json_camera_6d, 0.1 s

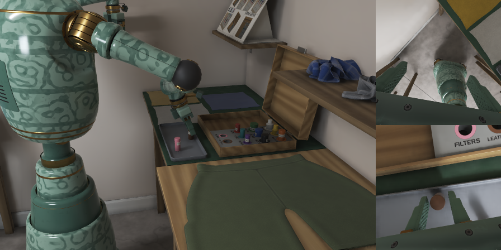R 12 19 1491, 34 83 45, 27 37 -89, 36. L -347 -415 1783, 1 93 38, 72 26 -65, 110. Base. Camera 630, -1 -92 -38
{"right": {"position": [0.012, 0.019, 1.491], "rotation": [0.899, -0.427, 0.100, 0.273, 0.367, -0.889], "gripper": 0.036}, "left": {"position": [-0.347, -0.415, 1.783], "rotation": [0.698, -0.278, 0.660, 0.716, 0.258, -0.648], "gripper": 0.110}, "base": [0.000, 0.000, 0.000]}

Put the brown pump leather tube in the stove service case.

{"right": {"position": [0.012, 0.019, 1.490], "rotation": [0.899, -0.427, 0.100, 0.273, 0.367, -0.889], "gripper": 0.033}, "left": {"position": [-0.347, -0.415, 1.782], "rotation": [0.698, -0.279, 0.660, 0.716, 0.258, -0.648], "gripper": 0.110}, "base": [0.000, 0.000, 0.000]}
